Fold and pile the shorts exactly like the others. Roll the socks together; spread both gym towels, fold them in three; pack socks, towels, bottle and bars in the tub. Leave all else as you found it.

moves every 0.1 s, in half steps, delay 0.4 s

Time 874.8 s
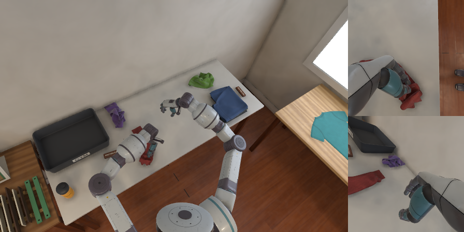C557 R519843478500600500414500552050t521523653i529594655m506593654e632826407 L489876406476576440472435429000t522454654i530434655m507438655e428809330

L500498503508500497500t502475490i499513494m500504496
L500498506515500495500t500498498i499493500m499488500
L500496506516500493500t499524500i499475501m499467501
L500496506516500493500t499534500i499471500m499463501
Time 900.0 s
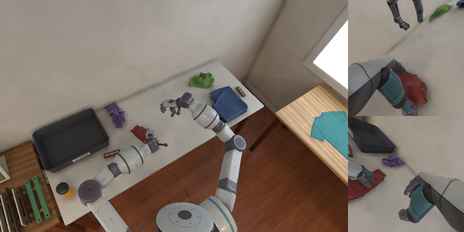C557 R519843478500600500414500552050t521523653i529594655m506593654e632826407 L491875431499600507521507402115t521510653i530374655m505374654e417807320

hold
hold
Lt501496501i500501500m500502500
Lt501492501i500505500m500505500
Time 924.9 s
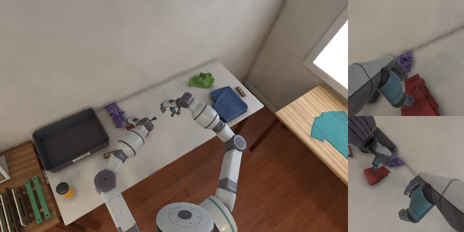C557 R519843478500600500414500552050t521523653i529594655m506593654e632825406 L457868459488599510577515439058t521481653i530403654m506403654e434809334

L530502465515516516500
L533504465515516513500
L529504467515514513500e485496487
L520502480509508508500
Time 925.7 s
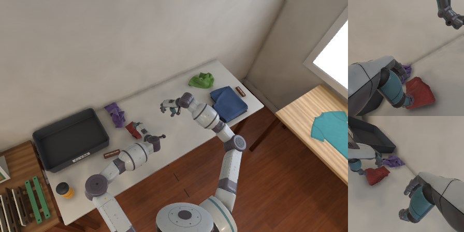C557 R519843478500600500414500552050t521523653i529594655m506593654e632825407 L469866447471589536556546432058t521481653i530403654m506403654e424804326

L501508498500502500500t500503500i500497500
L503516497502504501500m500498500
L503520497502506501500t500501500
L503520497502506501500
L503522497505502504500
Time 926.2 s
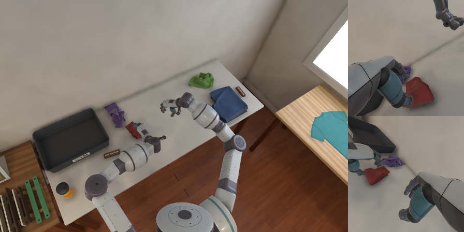C557 R519843478500600500414500552050t521523653i529594655m506593654e632825407 L469866447471589536556546432059t521482653i530403654m506402654e424804326

L501528498506500505500e505510504
L502530501506500505500
L502526501506500505500
L501522498
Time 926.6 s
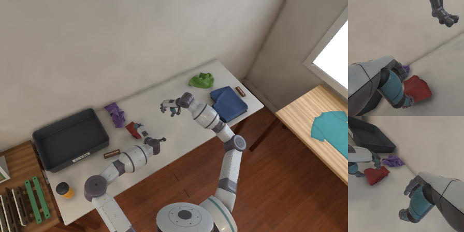C557 R519843478500600500414500552050t521523653i529594655m506593654e632825407 L470869446472588538554547430063t521484653i530400654m506400654e422806325

hold
hold
Lt500501500
Lt500498500i500502500m500502500
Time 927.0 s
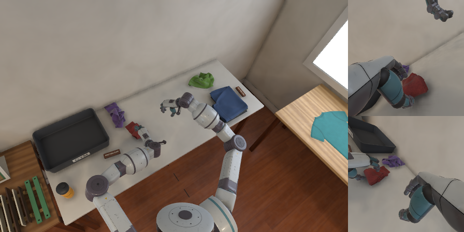C557 R519843478500600500414500552050t521523653i529594655m506593654e632825406 L470875446468585542552552432063t521484653i530400654m506400654e424810326

L499502502t500495500i500505500m500505500
L497502503
L497502503502500501500t500496500i500505500m500505500
L499502502t500496500i500505500m500505500
L499504502502500501500t500496500m500505500
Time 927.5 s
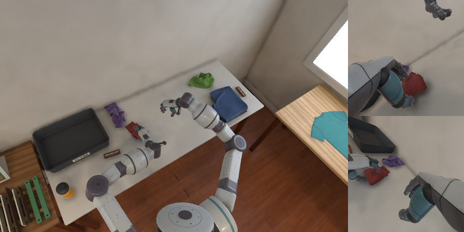C557 R519843478500600500414500552050t521523653i529594655m506593654e632825406 L470876446468585542551553432061t521482653i530401654m506401654e424810326

L499504502t500496500i500504500m500505500
L499504502502500501500t500496500i500504500m500505500
L500504503504500501500t500496500i500504500m500505500
L500504503t500496500i500504500m500505500
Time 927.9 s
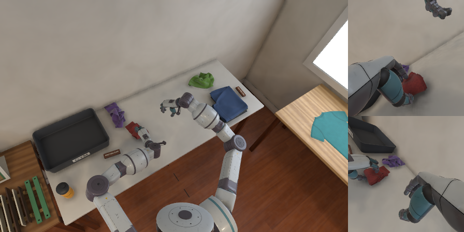C557 R519843478500600500414500552050t521523653i529594655m506593654e632825406 L469876447468584543551554433048t522477653i530408654m506408654e424811326

L497504503502500501500t500495500i500504500m500505500
L497502503502500501500t500496500i500504500m500505500
L499502502503500503500t500495500i500504500m500505500
L499504502503500503500t500495500i500504500m500505500
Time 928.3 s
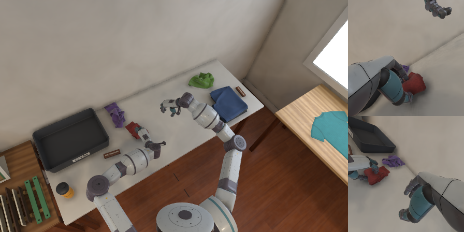C557 R519843478500600500414500552050t521523653i529594655m506593654e632825406 L469877447467583544551555434038t522472653i530413654m506415654e424812327

L499504502503500503500t500495500i500504500m500505500
L499504502505500504500t499495500i500504500m500505500
L499504502505500504500t499495500i500504500m500505500e503496503
L499504502505500504500t500494500i500504500m500505500
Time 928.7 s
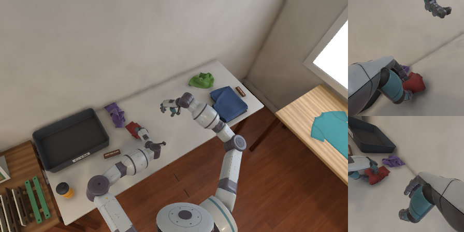C557 R519843478500600500414500552050t521523653i529594655m506593654e632825406 L469878448466582546550557435027t522467654i530418654m506421654e424812327

L499502502506500505500t500494500i500505500m500505500
L499506502506500505500t500493499i500505500m500506499
L499506502509500505500t500492499i500505500m500506499
L499504502509500505500t500497499i500506500m500507499
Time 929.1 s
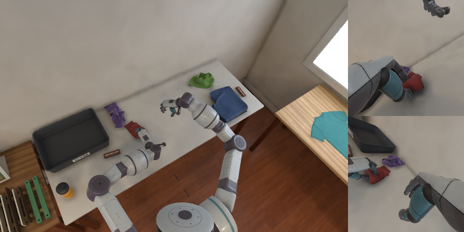C557 R519843478500600500414500552050t521523653i529594655m506593654e632825406 L468878448464580548548560436017t521462654i530422654m506426655e425813327

L499504502506500505500i500507499m500502499
Li500509499
L499506502502500501500t500495499i500504499m500503499
Lt501486496i500509496m501507497
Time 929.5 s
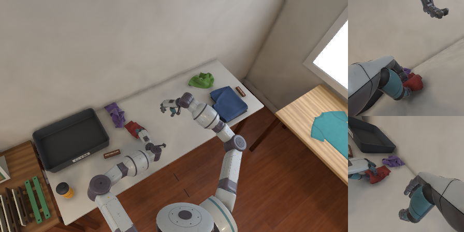C557 R519843478500600500414500552050t521523653i529594655m506593654e632825406 L468879448461576552546565440010t521458654i530425655m506430656e425814328

Lt502477493i499514494m501511496
Lt503470489i499519492m501512494
hold
Li500518493
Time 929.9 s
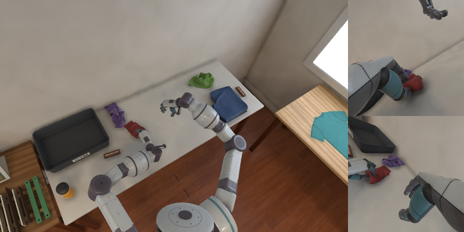C557 R519843478500600500414500552050t521523653i529594655m506593654e632825406 L468879449460574554545568441010t521460654i530429656m505430656e426815328

Lm501511495
hold
Lt503472490
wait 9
L496488502494500495500
L493476505487500491500e491474492
L492468506483500489500e492468494
L494466508482500487500e491466489
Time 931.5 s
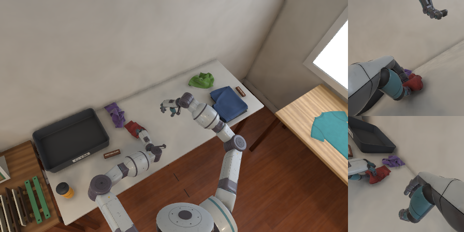C557 R519843478500600500414500552050t521523653i529594655m506593654e632825406 L468879449460574554545568441007t521458654i530430655m506431655e426815328

L491460511480500486500e492466491
L490454512477500483500e495466493
L488458511476500482500m500512495e495470493
L487452512476500482500t503471489e498464493
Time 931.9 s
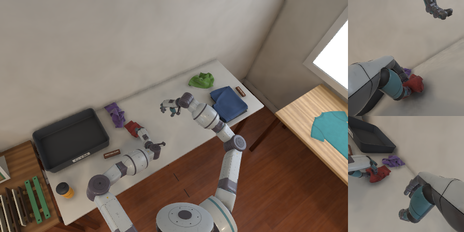C557 R519843478500600500414500552050t521523653i529594655m506593654e632825406 L467875449463580548548561437007t521458654i530430655m506431655e424811327

L488454511474500481500e503468497
L488452511477500481500i499518493e503470497
L487450502480502483500e498472493
L484446494482502487500e492472485
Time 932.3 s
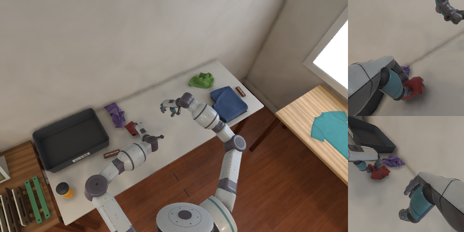C557 R519843478500600500414500552050t521523653i529594655m506593654e632825407 L466867451473590535554544429007t521458654i530431655m506432655e423804325

L481442489483502489500t503470489e492470485
L483446486485502487500e493474489
L482448487485500487500
L482446487485500490500
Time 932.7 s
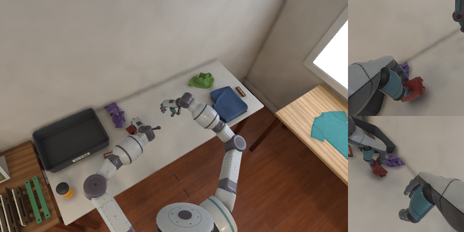C557 R519843478500600500414500552050t521523653i529594655m506593654e632825406 L464858452486597519558524422007t521459654i530431655m505432655e423798324

L475462468490502494500
L470480448494502498500e461486456
L464488438497502497500e453486447
L464488438495502496500t503469489
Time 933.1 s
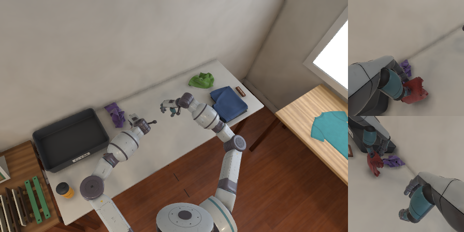C557 R519843477500600500414500552050t521523653i529594655m506593654e632826407 L460846449495599509559510420007t521459654i530432655m505433655e422793322

L465492439495502496500
L467492440496502499500
L467490440496502499500m502511495e462496446
L465490439495502496500e465492446
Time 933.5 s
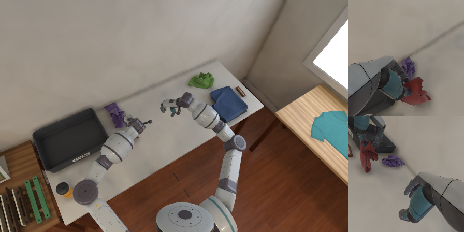C557 R519843478500600500414500552050t521523653i529594655m506593654e632825406 L455840439497600504558505419006t521459654i530432655m505433655e415789314

L465494439
L464496440
L465506439497500500500
L464504440e470502443
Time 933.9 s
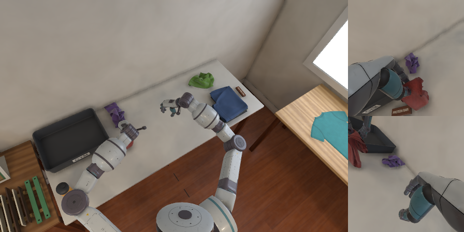C557 R519843478500600500414500552050t521523653i529594655m506593654e632825406 L448838426499600502557503418007t521459654i530432654m505433655e406789302

L464502440e470502437
L464500440e471502436
L465500439e474504438
L465502439e475506437
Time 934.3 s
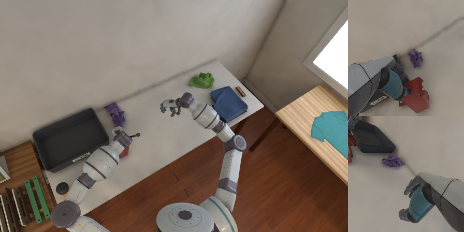C557 R519843478500600500414500552050t521523653i529594655m506593654e632825406 L440837413500600501556501417007t521460654i530432654m506433655e398789289

L464504440e476508435
L466502442e479506435
L464502440
L466502442
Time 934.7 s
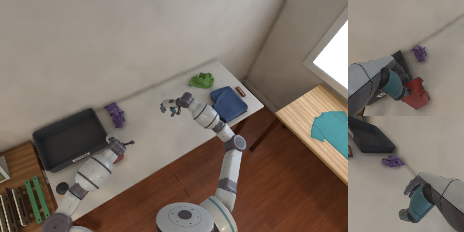C557 R519843478500600500414500552050t521523653i529594655m506593654e632825406 L433838400500600501556501417007t521460654i530432654m506433655e392790276

L472504455
L480510467
L484512476
L485512477
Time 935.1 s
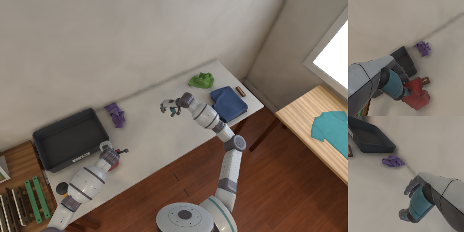C557 R519843478500600500414500552050t521523653i529594655m506593654e632825407 L426838387500600501556501417007t521460654i530432654m506433655e388792262

L484512476e495504469
L484512476e496500471
L489506485e497504482
Le500502497
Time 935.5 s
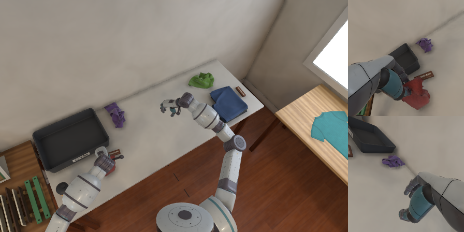C557 R519843478500600500414500552050t521523653i529594655m506593654e632825406 L421840379500600501556501417007t521460654i530432654m506433655e385795252

hold
hold
hold
hold
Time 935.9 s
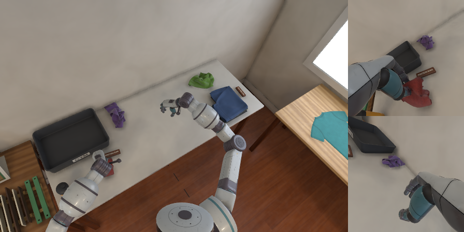C557 R519843478500600500414500552050t521523653i529594655m506593654e632825407 L418842374500600501556501417007t521460654i530432654m506433655e385796247

hold
hold
hold
hold
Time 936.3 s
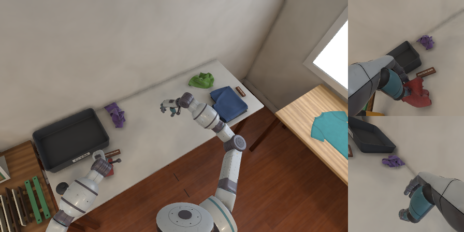C557 R519843478500600500414500552050t521523653i529594655m506593654e632825407 L418842374500600501556500417007t521460654i530432654m506433655e385796247

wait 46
L501502498
L506508490
L510514482498502499500
L514518478
L514518478
L514518478
L513518479
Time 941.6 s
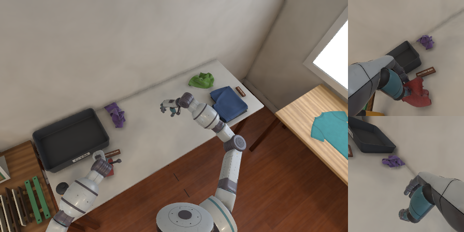C557 R519843478500600500414500552050t521523653i529594655m506593654e632825407 L418842374500600501556501417007t521460654i530432654m506433655e384796246

L513522479497500500500
L514526478e499504492
L514530478497500497500e499506489
L514530478e497508485
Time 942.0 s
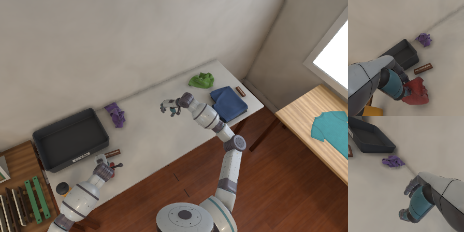C557 R519843478500600500414500552050t521523653i529594655m506593654e632825407 L421847369500600500556500417007t521460654i530432654m506433655e384798243

L514530478497500497500
L514526480
L514530478497500497500
L514528478
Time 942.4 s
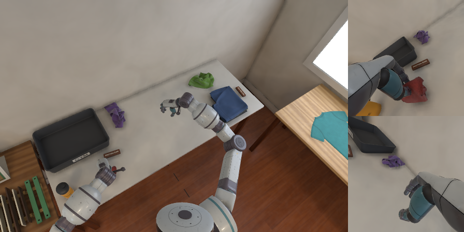C557 R519843478500600500414500552050t521523653i529594655m506593654e632825407 L424852364501600499556499417007t521460654i530432654m506433655e383800241

L510526482496500499500
L509524487494502498500
L508522488494502495500
L508522488494500495500
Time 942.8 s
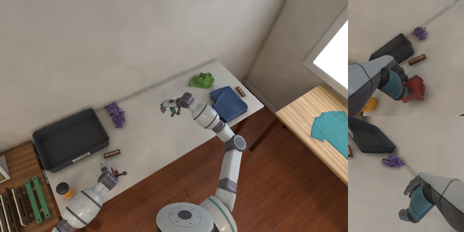C557 R519843478500600500414500552050t521523653i529594655m506593654e632825407 L427858360502600498556497417007t521460654i530432654m506433655e383802238

L508522488493500496500e498498499
L508520488494500498500
L504512493
L503506497498500499500
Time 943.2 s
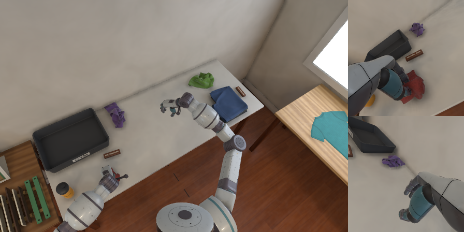C557 R519843478500600500414500552050t521523653i529594655m506593654e632825407 L430863356504600494555493417007t521460654i530432654m506433655e383804237

hold
hold
hold
hold
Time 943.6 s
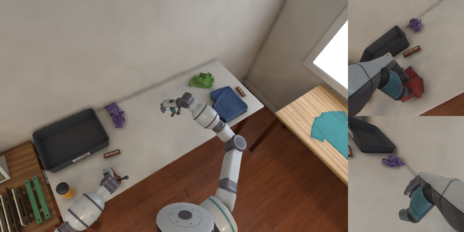C557 R519843478500600500414500552050t521523653i529594655m506593654e632825406 L431867354505599491555490417007t521460654i530432654m506433655e383805237

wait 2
L494504508490500494500
L489508517480500486500
L486510522476500485500
L485512527476502485500
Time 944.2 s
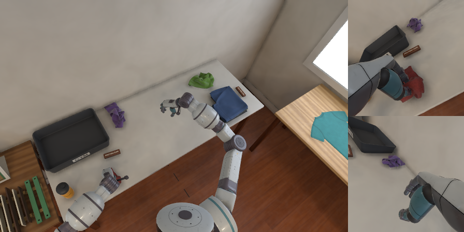C557 R519843478500600500414500552050t521523653i529594655m506593654e632825406 L431867354506599491555489417007t521460654i530432654m506433655e383805237

L485514530476502485500
L484516531476502485500
L482516530476502485500e509494557
L482516530476502485500e510496559
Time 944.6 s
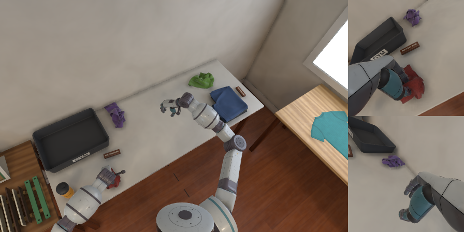C557 R519843478500600500414500552050t521523653i529594655m506593654e632825406 L429869356514596478553474420006t521460654i530432654m506433655e383804243

L485512530478502486500
L487510528479502487500
L486512525482502490500
L486510525484502491500
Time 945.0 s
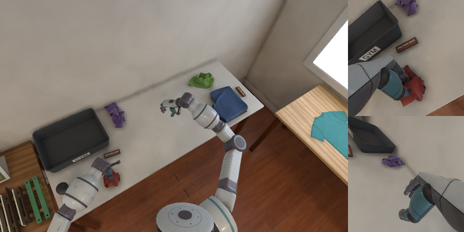C557 R519843478500600500414500552050t521523653i529594655m506593654e632825406 L426872362525589461548454425006t521460654i530433654m506434655e384804254

L488508524487504491500
L492506519488504492500
L494504510
hold
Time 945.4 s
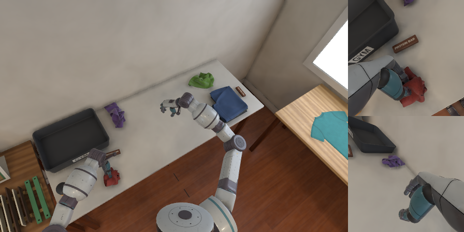C557 R519843478500600500414500552050t521523653i529594655m506593654e632825406 L423874367532579448542439432006t521460654i530433654m506434655e386806266

hold
hold
hold
L500502500
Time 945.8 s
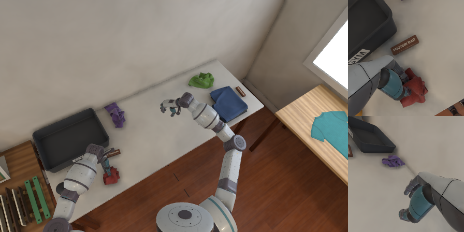C557 R519843478500600500414500552050t521523653i529594655m506593654e632825406 L422875371534574442538433436006t522460654i530433654m506434655e389807273

hold
hold
hold
hold
hold
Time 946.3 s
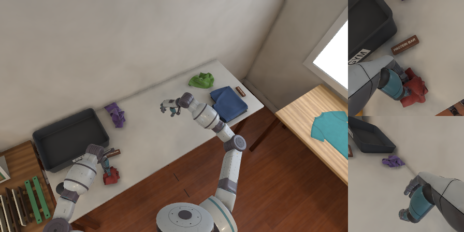C557 R519843478500600500414500552050t521523653i529594655m506593654e632825406 L421875371534575443538433436006t522460654i530433654m506434655e388807273

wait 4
L499500502
L496500507
L494502513498500499500
L491504516
L490504518
L491502516
L491502513e505494515
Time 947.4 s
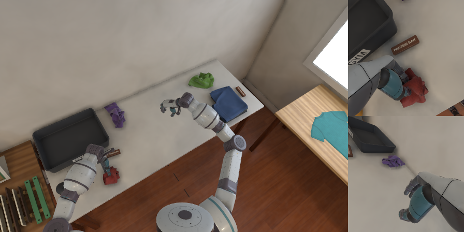C557 R519843478500600500414500552050t521523653i529594655m506593654e632825406 L421875371534575443538433436006t522460654i530433654m506434655e389807273

L495502509
hold
L500500500
hold
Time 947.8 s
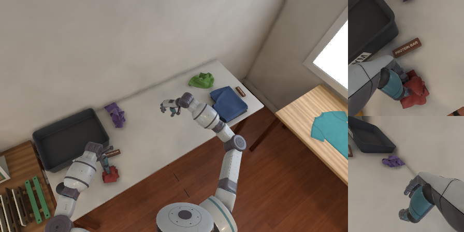C557 R519843478500600500414500552050t521523653i529594655m506593654e632825406 L419875375534574442538433436006t522460654i530433654m506434655e390808277

hold
L504494495510500506500t503470489i499515494m500509496
L504490493519500511500t502482494i499504497m500500498
L502492494525500514500t500501498i500488500m500488499
L499498502525500514500t500512499i500485500m500483499
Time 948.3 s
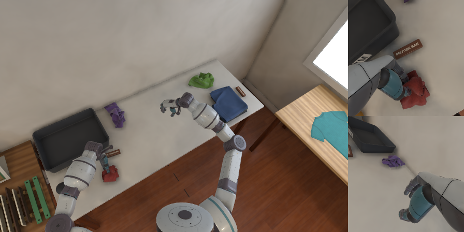C557 R519843478500600500414500552050t521523653i529594655m506593654e632825406 L418876376534574442538433436006t522460654i530433654m506434655e390807278

L496500507525500514500t500515499i500482500m500485499
L495500509524500515500t500514500i500487500m500487500
L498500506524500515500t500505500i500494500m500494500e492494467
L496500505525500514500t500500501
